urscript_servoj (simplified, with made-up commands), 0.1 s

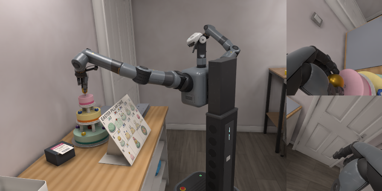R joints 119 111 -85 83 119 -92 -22, 461 -528 435, -1 0 -100, 90 43 -1, 71, tips 17 -13 122, 29 104 124, 6 43 75, -13 40 66. L joints 116 113 -100 58 125 -85 -54, 422 695 343, 8 5 -100, -91 40 -5, 26, tips 17 -26 123, 25 -68 124, 6 -68 124, -14 -43 56. Torso joints 618. Base. Camera -852 1237 671, 75 -59 -29, -64 -77 -8
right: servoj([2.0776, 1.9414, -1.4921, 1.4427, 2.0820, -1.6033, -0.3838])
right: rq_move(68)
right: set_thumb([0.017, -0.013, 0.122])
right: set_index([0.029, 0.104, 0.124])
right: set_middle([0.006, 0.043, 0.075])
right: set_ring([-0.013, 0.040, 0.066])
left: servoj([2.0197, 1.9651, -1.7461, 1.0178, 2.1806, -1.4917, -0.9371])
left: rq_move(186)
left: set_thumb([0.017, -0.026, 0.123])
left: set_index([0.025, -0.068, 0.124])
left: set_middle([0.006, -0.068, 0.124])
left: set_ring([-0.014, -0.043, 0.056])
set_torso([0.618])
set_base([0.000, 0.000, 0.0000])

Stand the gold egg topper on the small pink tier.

right: servoj([2.0779, 1.9405, -1.4918, 1.4442, 2.0813, -1.6030, -0.3817])
right: rq_move(69)
right: set_thumb([0.016, -0.013, 0.122])
right: set_index([0.029, 0.105, 0.124])
left: servoj([2.0007, 1.9777, -1.7605, 1.0383, 2.1980, -1.4649, -0.9467])
left: rq_move(225)
left: set_thumb([0.019, -0.040, 0.120])
left: set_index([0.024, -0.060, 0.122])
left: set_middle([0.006, -0.062, 0.122])
set_base([0.000, 0.000, 0.0003])
